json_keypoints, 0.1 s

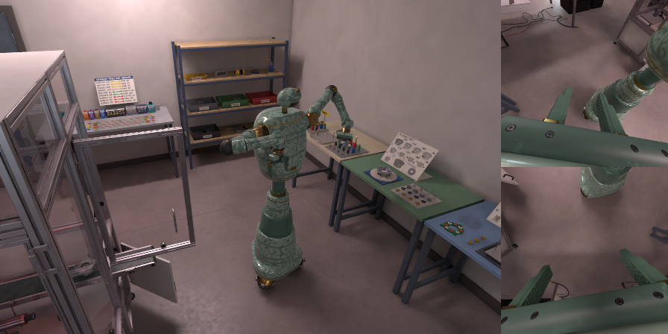R 287 -273 1293, 9 0 -100, 1 100 0, 110. L 182 463 1208, 39 -66 -65, -86 -51 0, 40. Base. Camera 1434 -1333 2198, -70 52 -49, 59 80 0
{"right": {"points": [276.2, -273.3, 1412.5, 286.4, -337.9, 1292.7, 287.3, -207.9, 1293.2]}, "left": {"points": [135.5, 541.9, 1285.7, 155.9, 447.8, 1208.2, 207.6, 478.1, 1208.2]}, "base": [0.0, 0.0, 0.000]}

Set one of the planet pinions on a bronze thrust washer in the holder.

{"right": {"points": [277.8, -273.1, 1412.2, 287.7, -337.6, 1292.4, 288.6, -207.6, 1293.0]}, "left": {"points": [136.6, 542.2, 1285.5, 156.9, 448.0, 1208.0, 208.6, 478.3, 1207.9]}, "base": [12.7, 6.8, 0.031]}
